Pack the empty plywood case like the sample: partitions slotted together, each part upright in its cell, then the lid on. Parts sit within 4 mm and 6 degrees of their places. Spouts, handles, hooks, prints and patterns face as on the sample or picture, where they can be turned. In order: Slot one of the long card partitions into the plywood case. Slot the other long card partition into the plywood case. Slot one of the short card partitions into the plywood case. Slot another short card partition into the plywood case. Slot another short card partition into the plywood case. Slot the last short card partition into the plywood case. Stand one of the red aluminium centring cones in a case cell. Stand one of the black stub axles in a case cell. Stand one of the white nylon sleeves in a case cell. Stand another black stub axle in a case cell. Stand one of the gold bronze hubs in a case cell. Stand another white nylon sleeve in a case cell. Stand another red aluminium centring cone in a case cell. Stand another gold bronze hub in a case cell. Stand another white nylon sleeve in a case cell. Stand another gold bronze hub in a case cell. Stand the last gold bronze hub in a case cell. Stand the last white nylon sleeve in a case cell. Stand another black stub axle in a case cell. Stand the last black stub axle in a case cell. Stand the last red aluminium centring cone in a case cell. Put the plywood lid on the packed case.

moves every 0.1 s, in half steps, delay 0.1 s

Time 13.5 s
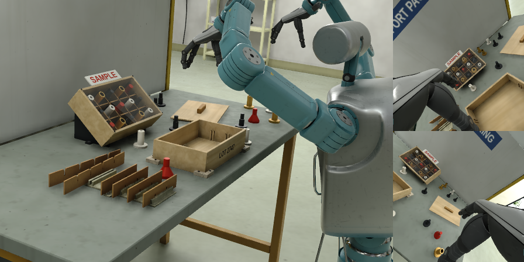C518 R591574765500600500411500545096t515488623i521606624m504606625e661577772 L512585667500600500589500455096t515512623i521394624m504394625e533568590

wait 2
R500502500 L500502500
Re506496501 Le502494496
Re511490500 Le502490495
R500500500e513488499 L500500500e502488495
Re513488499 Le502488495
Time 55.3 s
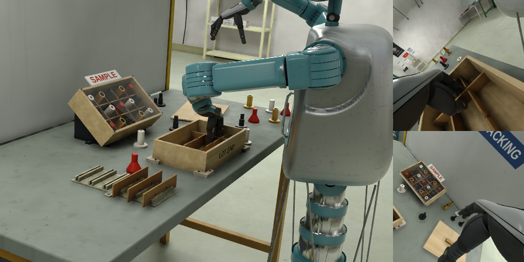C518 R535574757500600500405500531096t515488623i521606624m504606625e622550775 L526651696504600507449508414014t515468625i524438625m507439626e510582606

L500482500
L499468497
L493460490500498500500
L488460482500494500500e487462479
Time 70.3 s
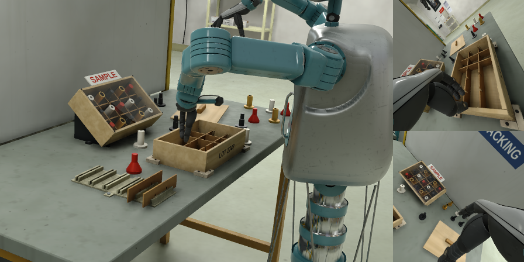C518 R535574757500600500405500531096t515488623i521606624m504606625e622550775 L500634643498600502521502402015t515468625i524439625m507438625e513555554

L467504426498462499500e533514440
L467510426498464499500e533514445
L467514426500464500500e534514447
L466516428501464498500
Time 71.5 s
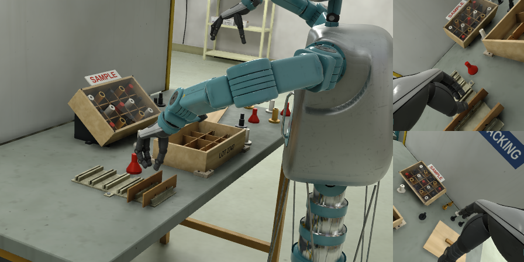C518 R535574757500600500405500531096t515488623i521606624m504606625e622550775 L478642597500600501585501448015t515468625i524439625m507438625e534564527

L487510475498488499500
L494510489498494499500
L499508497e497494501
hold
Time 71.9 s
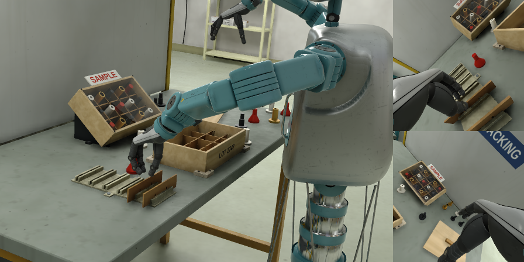C518 R535574757500600500405500531096t515488623i521606624m504606625e622550775 L477644593500600500589500453015t515468625i524439625m507438625e535565526

hold
L500502500
hold
L500510500
L500518500
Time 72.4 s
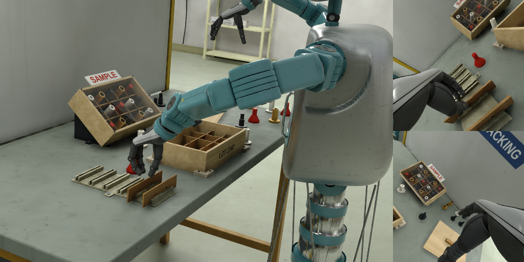C518 R535574757500600500405500531096t515488623i521606624m504606625e622550775 L477644593500600500588500453015t515468625i524439625m507438625e534565527

L500524500
L499526502
L499524502502502501500
L500520500
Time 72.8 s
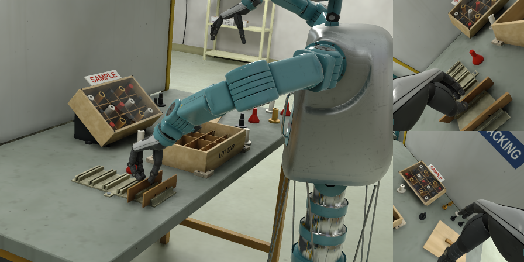C518 R535574757500600500405500531096t515488623i521606624m504606625e622550775 L477649593500600500588500453015t515468625i524439625m507438625e533566528

hold
L500504500
hold
Lt500494500i500505500m500505500
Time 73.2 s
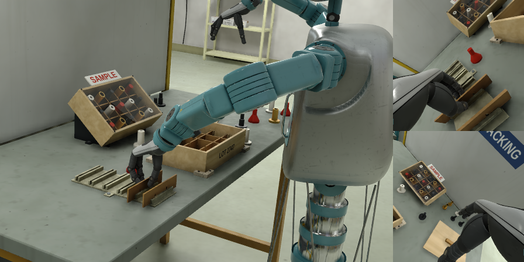C518 R535574757500600500405500531096t515488623i521606624m504606625e622550775 L477651593500600501588500453015t515468625i524439625m507438625e532567528

hold
Lt500494500i500505500m500505500
Lt500495500i500505500m500506500
Lt500495500i500505500m500505500
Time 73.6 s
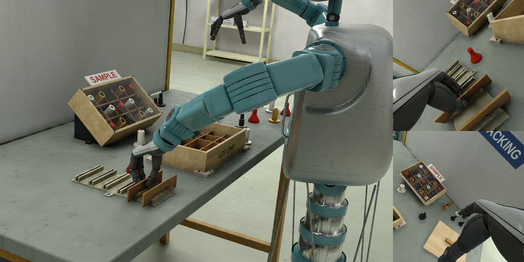C518 R535574757500600500405500531096t515488623i521606624m504606625e622550775 L477651593500600501588500453004t516462625i524444626m507443626e532567528

Lt500498500i500506500m500506500
Lt500491497i499503498m499503498
Lt501483493i498506496m499505496
Lt502477490i498508495m499507494
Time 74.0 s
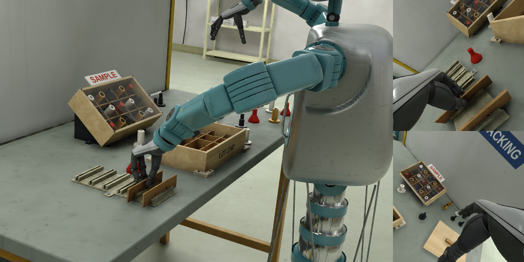C518 R535574757500600500405500531096t515488623i521606624m504606625e622550775 L477651593500600501588500453000t515461625i524446626m506446626e532567528

Lt502480491
Lt502481492i498510496m499510495
hold
hold
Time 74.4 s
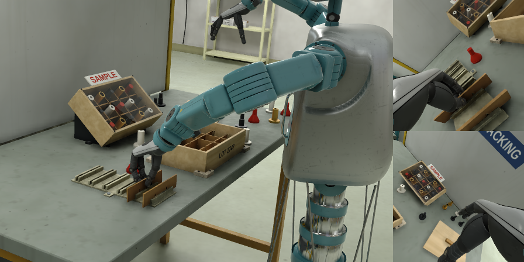C518 R535574757500600500405500531096t515488623i521606624m504606625e622550775 L477651593500600501588500453000t515459624i524446625m506445625e532567528

L500492500
L500484500
L501474503
L503466508500504500500
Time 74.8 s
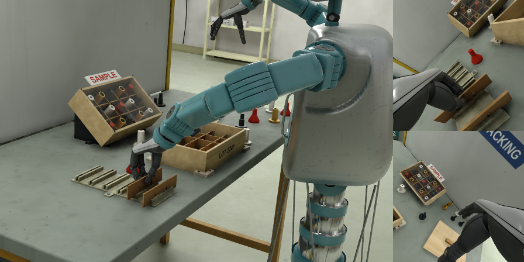C518 R535574757500600500405500531096t515488623i521606624m504606625e622550775 L477648594500600501588500453000t515459624i524446625m506445625e533566527

L510468522499512502500
L517474536499522502500
L522474549499530502500
L524472559499534502500
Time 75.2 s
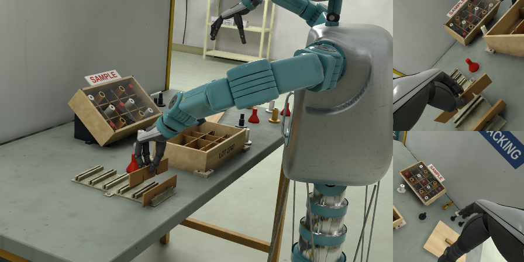C518 R535574757500600500405500531096t515488623i521606624m504606625e622550775 L480642601499600500580501440000t515459624i524446625m506445625e533564528

L527470562499534502500
L529470563499536502500
L530470561499536502500
L530470561500536500500
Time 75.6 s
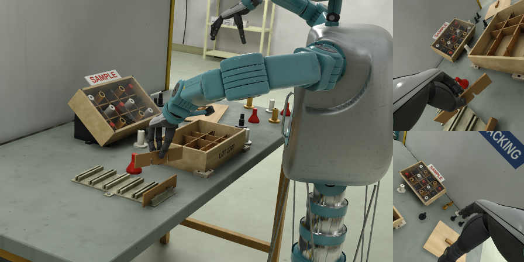C518 R535574757500600500405500531096t515488623i521606624m504606625e622550775 L486635614497600500561502421000t515459624i524446625m506445625e528561532

L527472562502536501500
L527474562501536503500i497511496
L528480561501534503500
L528490561499534502500
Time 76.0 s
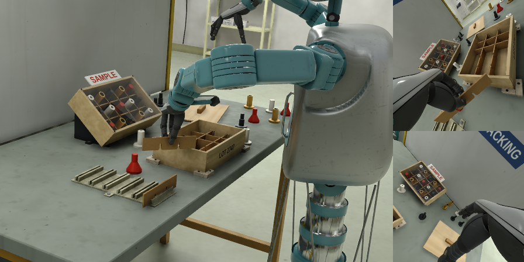C518 R535574757500600500405500531096t515488623i521606624m504606625e622550775 L492630628495600501538503408000t515459624i524446625m506445625e522558539

L526496560499536502500
L528498561502536501500e469488550
L528498561504534502500e471488551
L530498561504536502500
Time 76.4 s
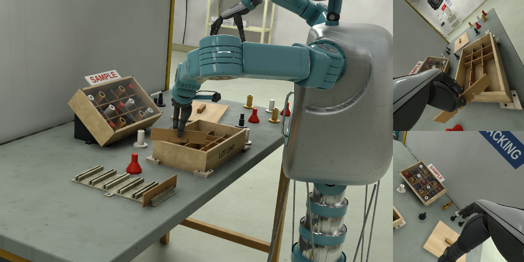C518 R535574757500600500405500531096t515488623i521606624m504606625e622550775 L498629641494600503512504401000t515459624i524446625m506446625e515555550

L528498561501536503500
L527496562501536503500
L528498561501536503500
L528498561502536501500
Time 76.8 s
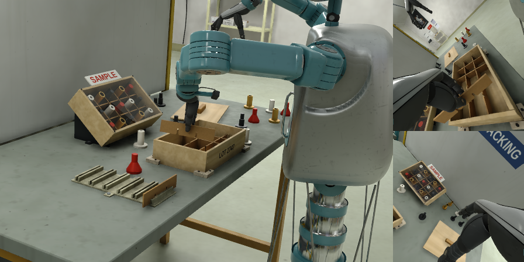C518 R535574757500600500405500531096t515488623i521606624m504606625e622550775 L505628654494600505485504401000t515459624i524446625m506446625e510556562

L528498561502536501500
L526500560504534502500
L523500552504530502500e488516552
L519500541502524501500
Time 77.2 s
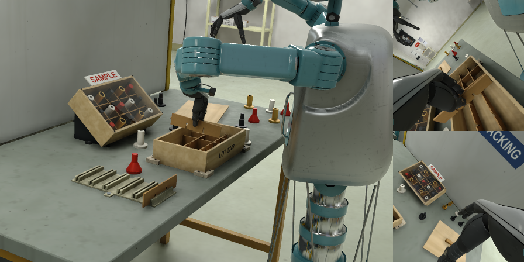C518 R535574757500600500405500531096t515488623i521606624m504606625e622550775 L511628667495600508460506408000t515459624i524446625m506446625e506561574

L512502527501516503500
L505508513499508502500
L502504505
hold
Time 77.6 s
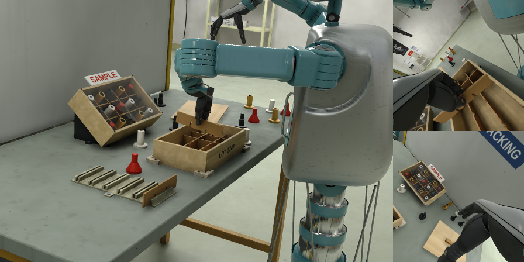C518 R535574757500600500405500531096t515488623i521606624m504606625e622550775 L512629671495599508453505412000t515459624i524446625m506446625e506563578

L500500500
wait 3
L499504497502500496500t503481493i497512495m500509496
L497508497502500495500
L497512497
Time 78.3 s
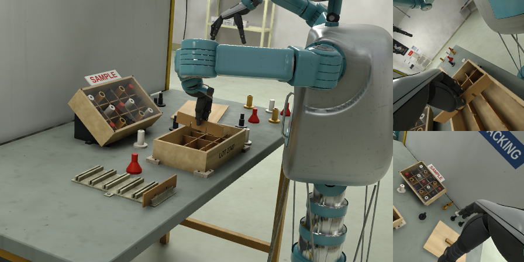C518 R535574757500600500405500531096t515488623i521606624m504606625e622550775 L512630671496599509453507412000t515459624i524446625m506446625e506564578

L499512497
L500514500
L500516500
L501516498
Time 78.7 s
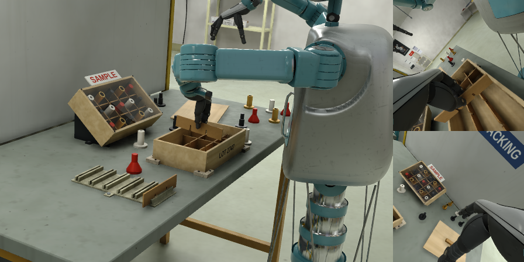C518 R535574757500600500405500531096t515488623i521606624m504606625e622550775 L512632670497599510453507412000t515459625i524446625m507446625e506566578

L503516499
L503516499
L500518500498500499500
L497520501496500494500
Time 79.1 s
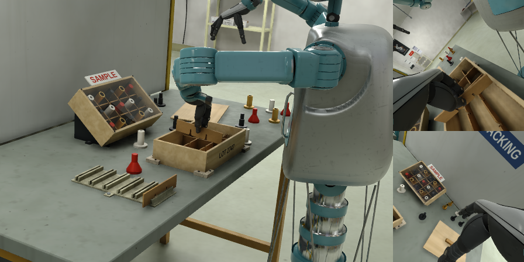C518 R535574757500600500405500531096t515488623i521606624m504606625e622550775 L512636670497599510454507412000t515459625i524446625m507446625e506568578

L497520503496500489500
L497520503496500489500
L497518501496500494500
L497518501497500497500
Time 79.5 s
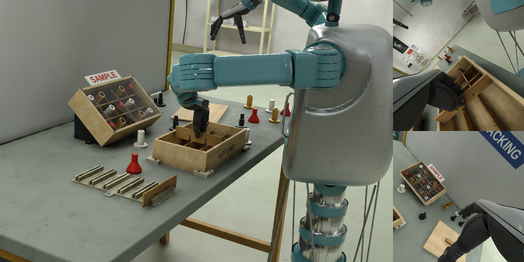C518 R535574757500600500405500531096t515488623i521606624m504606625e622550775 L512640670504600506454507412000t515459625i524446625m507446625e506573581

L500518500
L500520500
L500518500e500504504
L500516500
